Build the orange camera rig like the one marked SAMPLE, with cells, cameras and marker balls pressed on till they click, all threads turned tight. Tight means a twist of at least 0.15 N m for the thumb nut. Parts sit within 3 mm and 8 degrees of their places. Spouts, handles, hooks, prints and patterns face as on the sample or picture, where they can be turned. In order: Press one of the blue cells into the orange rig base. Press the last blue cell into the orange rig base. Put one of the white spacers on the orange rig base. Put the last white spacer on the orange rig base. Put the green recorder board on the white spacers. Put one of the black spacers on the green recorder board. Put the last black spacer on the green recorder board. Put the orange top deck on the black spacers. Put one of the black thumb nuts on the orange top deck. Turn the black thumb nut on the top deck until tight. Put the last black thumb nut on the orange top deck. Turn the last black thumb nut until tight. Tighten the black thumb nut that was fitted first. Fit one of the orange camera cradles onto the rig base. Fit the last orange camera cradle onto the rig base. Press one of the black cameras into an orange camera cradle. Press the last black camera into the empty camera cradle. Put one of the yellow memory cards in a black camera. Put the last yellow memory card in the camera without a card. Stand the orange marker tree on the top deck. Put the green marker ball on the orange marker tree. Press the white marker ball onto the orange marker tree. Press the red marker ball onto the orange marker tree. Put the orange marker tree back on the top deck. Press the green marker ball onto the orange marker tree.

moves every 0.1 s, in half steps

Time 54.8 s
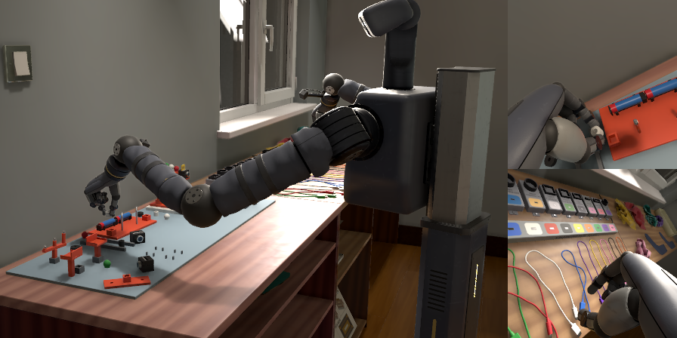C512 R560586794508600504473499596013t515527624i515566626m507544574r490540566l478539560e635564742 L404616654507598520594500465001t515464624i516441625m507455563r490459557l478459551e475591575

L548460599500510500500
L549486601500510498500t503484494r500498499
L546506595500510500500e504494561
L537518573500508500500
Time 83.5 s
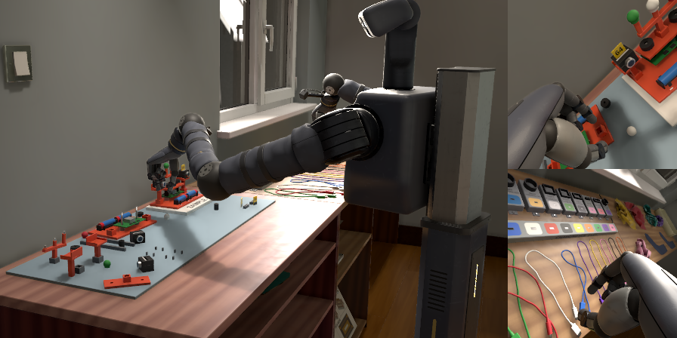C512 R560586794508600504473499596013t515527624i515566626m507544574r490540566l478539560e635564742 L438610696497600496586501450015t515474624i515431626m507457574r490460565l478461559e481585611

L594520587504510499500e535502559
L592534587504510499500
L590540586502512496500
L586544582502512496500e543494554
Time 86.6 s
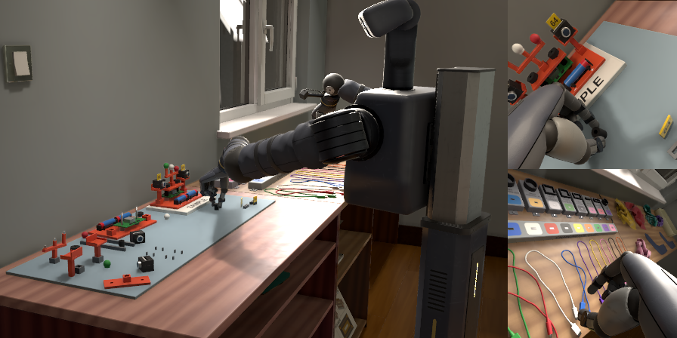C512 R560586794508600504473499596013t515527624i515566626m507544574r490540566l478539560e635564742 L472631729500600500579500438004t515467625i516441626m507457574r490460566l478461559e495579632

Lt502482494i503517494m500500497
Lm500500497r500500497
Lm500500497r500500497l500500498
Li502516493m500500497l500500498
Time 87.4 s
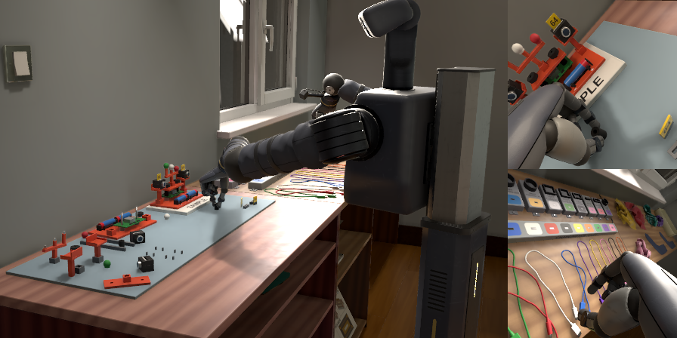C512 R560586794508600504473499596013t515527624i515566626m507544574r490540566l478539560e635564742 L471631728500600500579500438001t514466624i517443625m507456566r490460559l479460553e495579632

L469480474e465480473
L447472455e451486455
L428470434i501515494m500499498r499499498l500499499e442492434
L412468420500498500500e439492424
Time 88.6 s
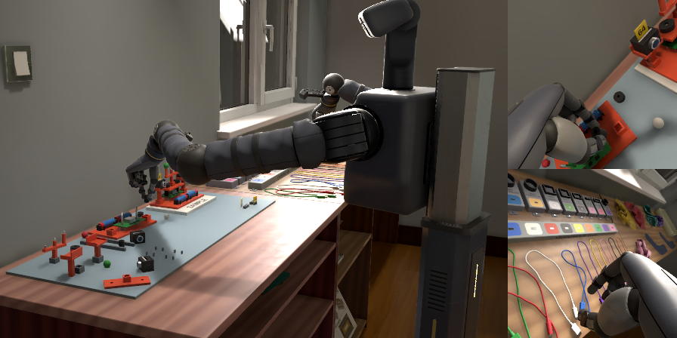C512 R560586794508600504473499596013t515527624i515566626m507544574r490540566l478539560e635564742 L421614684500600500580500441002t516466624i516443625m507455563r490457556l478458550e470572594

L468502470
L485502488
L496500498
hold
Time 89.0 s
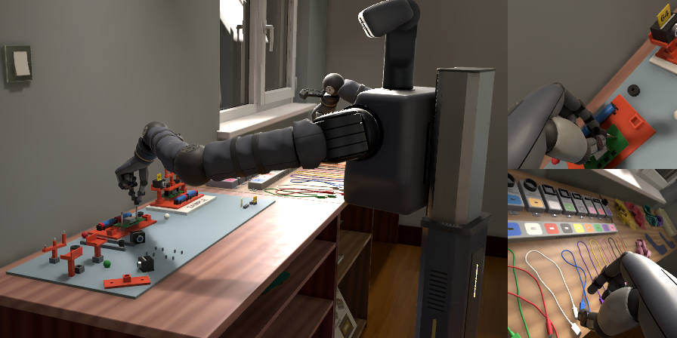C512 R560586794508600504473499596013t515527624i515566626m507544574r490540566l478539560e635564742 L417614680500600500580500441002t516466624i516443625m507455563r490457556l478458550e469572592

hold
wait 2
L500502500
L498504502498498500500
L498508500
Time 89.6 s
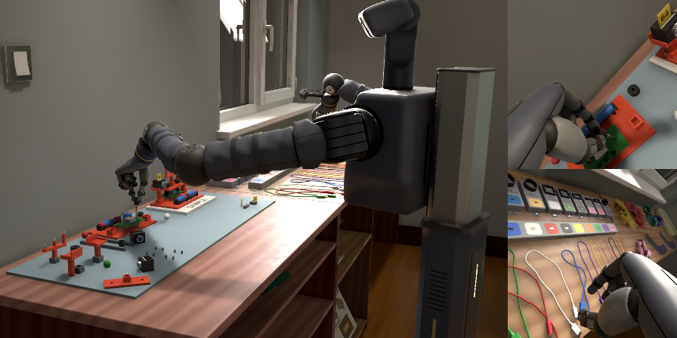C512 R560586794508600504473499596013t515527624i515566626m507544574r490540566l478539560e635564743 L417615680500600499581499441002t516466624i516443625m507455563r490457556l478458550e469572592

L500510500
L500512500
L500512500
L502512500
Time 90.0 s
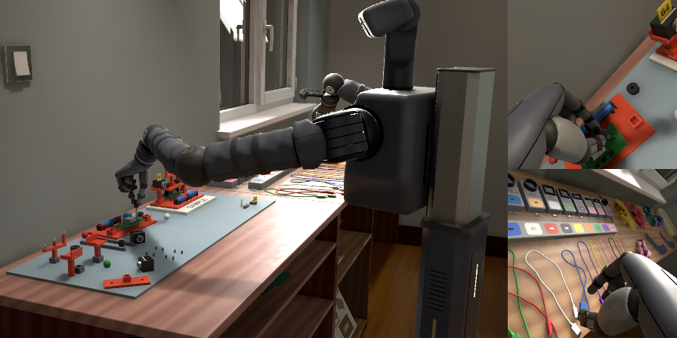C512 R560586794508600504473499596013t515527624i515566626m507544574r490540566l478539560e635564743 L417617680500600499581499441002t516466624i516443625m507455563r490457556l478458550e470573593

L502512500t502483494
L500510500
L500510500
L500510500
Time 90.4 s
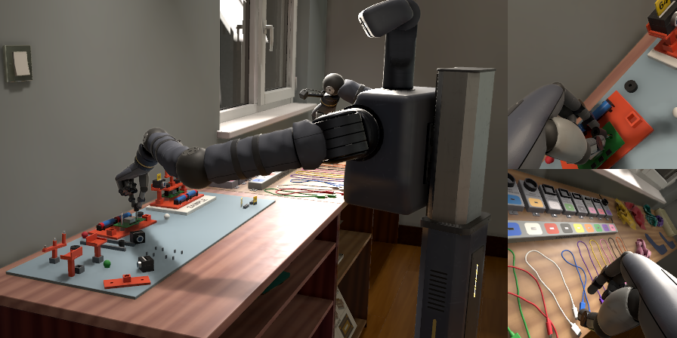C512 R560586794508600504473499596013t515527624i515566626m507544574r490540566l478539560e635564743 L417619680500600499581499441002t515466624i516443625m507455563r490457556l478458550e470574593

L500512500
L500512500
L500512500
L500512498
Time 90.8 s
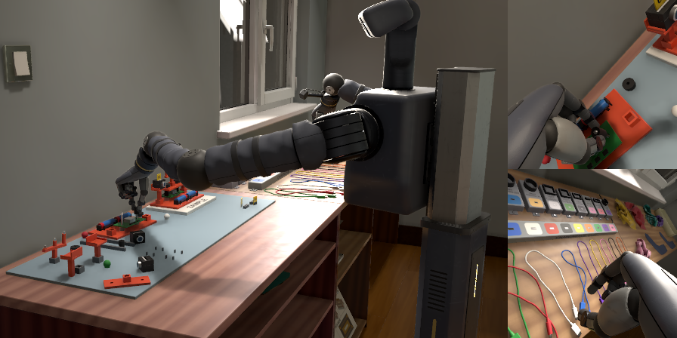C512 R560586794508600504473499596013t515527624i515566626m507544574r490540566l478539560e635564743 L417622680500600499581499441002t515466624i516443625m507455563r490457556l478458550e470575593

L500512498
L500510500
L500510500
L500512500
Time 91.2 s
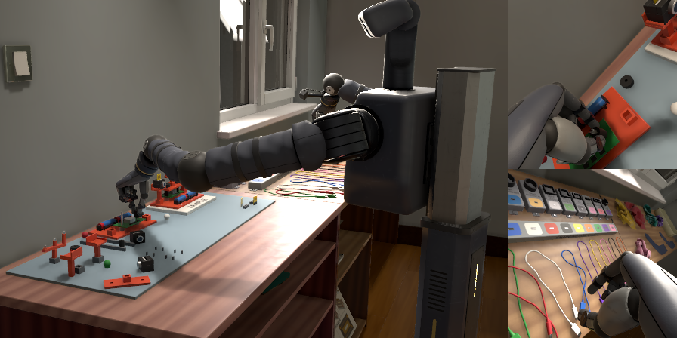C512 R560586794508600504473499596013t515527624i515566626m507544574r490540566l478539560e635564743 L417624680500600499581499441002t515466624i516443625m507455563r490457556l478458550e471576593

L500510500
L500506500
hold
hold
L500502500t501491497i501508497
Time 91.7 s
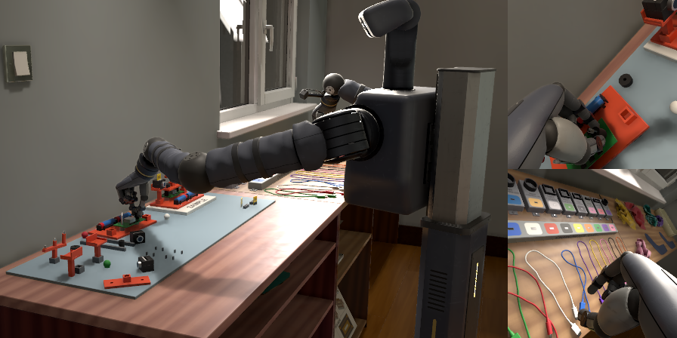C512 R560586794508600504473499596013t515527624i515566626m507544574r490540566l478539560e635564743 L417626680500600499581499441002t515466624i516443625m507455563r490457556l478458550e471577593

L500500500t500501500i500501500
Lt500502500i500499500
Lt501503500i500497500
Lt501503500i500496500
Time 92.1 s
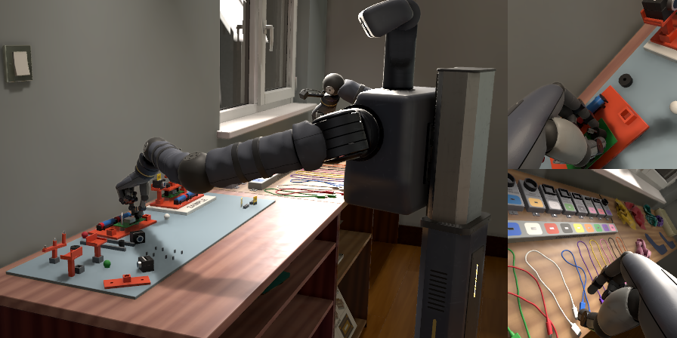C512 R560586794508600504473499596013t515527624i515566626m507544574r490540566l478539560e635565743 L417626680500600499581499441006t515469624i516440625m507455563r490457556l478458550e471577593

L500498500t500505500i499493500m500500502r500501502l500501501
L500488500m500503504r500504503l501502505
L500476500m500501507r500501505l500502504
L499458496m500500504r500501504l501502504e493480491
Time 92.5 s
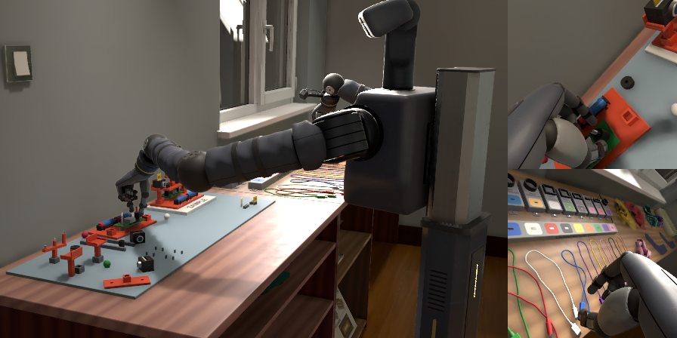C512 R560586794508600504473499596013t515527624i515566626m507544574r490540566l478539560e635564743 L417622680500600499581499441013t515473624i515434625m507457568r490459560l478460554e471576593

L500446488i500499500m500500503r500499505l500501504e488472484
L500444468500498500500m499499504r500501505
L501450444500494500500l500500503
L499468415502492500500m500499504r500500502
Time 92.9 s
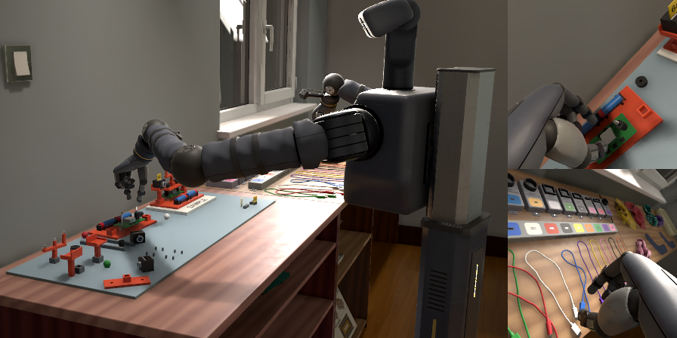C512 R560586794508600504473499596013t515527624i515566626m507544574r490540566l478539560e635565743 L417611672499600499583500444014t515474624i515433625m506456572r490460565l478461558e468571586

L500490393502492498500m500500502r500500501
L499514383500492498500m500500502
L499532385500490500500
L500550395500490500500m500500501e517506403
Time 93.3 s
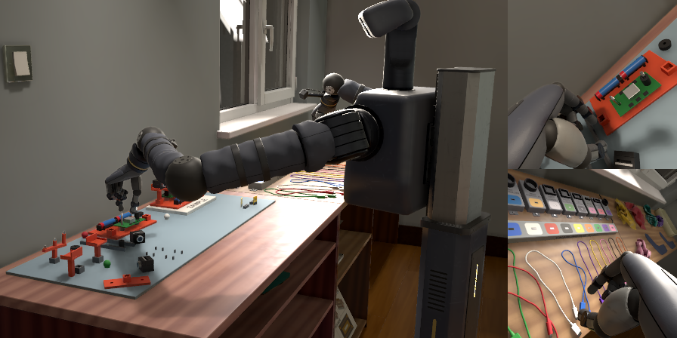C512 R560586794508600504473499596013t515527624i515566626m507544574r490540566l478539560e635565743 L416615647499600500586501449014t515474624i515433625m506456574r490460566l478461559e468573563

L500558407500492498500
L499556427500494498500
L500546452
L501526476
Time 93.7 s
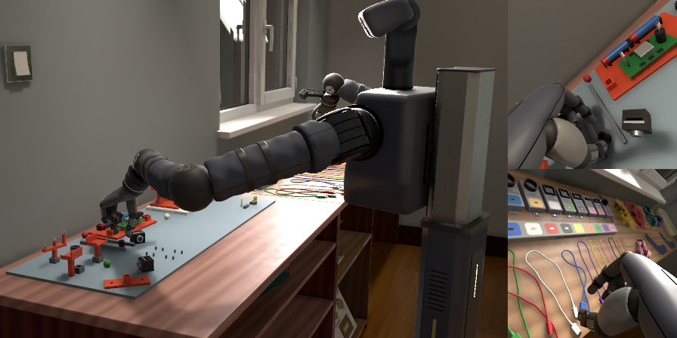C512 R560586794508600504473499596013t515527624i515566626m507544574r490540566l478539560e635564742 L416625634500600500588500453014t515474624i515433625m506456574r490460566l478461559e472574549

hold
hold
hold
L498502500
L498506500
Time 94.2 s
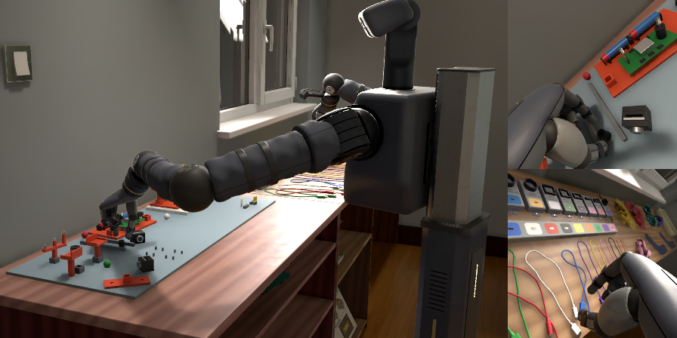C512 R560586794508600504473499596013t515527624i515566626m507544574r490540566l478539560e635564742 L416626633500600500588500452014t515474624i515433625m506456574r490460566l478461559e472575548

L500514500
L500518500
L500520500
L500518500
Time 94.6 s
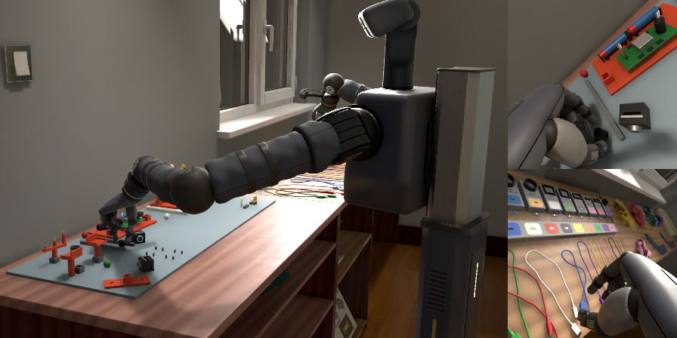C512 R560586794508600504473499596013t515527624i515566626m507544574r490540566l478539560e635564742 L416630633500600500588500452014t515474624i515433625m506456574r490460566l478461559e473576549

hold
L500504500
L500500500
hold
Lt500496500i500504500
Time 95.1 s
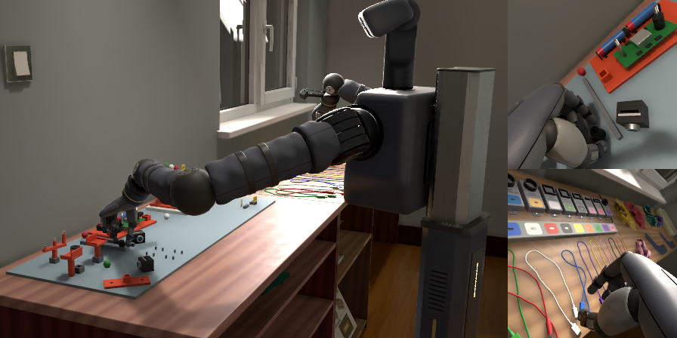C512 R560586794508600504473499596013t515527624i515566626m507544574r490540566l478539560e635564742 L416631633500600500588500452014t515474624i515433625m506456574r490460566l478461559e473576549

Lt500495500i500505500
Lt500495500i500505500
Lt500495500i500505500
Lt500496500i501505500
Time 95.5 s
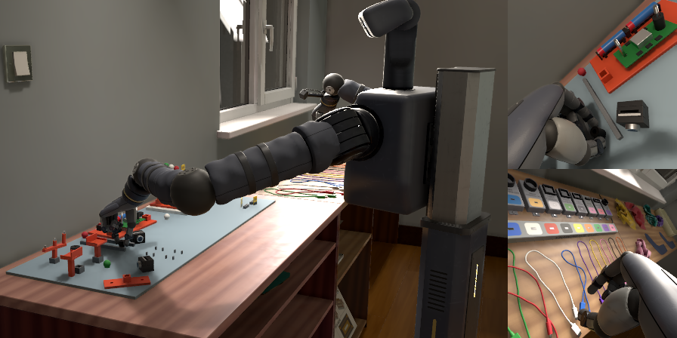C512 R560586794508600504473499596013t515527624i515566626m507544574r490540566l478539560e635564742 L416631633500600500588500452005t515468624i515439626m506456574r490460566l478461559e473576549

Lt500496500i501505500
Lt500499500i500502500
Lt501493498i501507498m500500499r500500499
Lt501487495i502513495m500500497r500500497l501499498
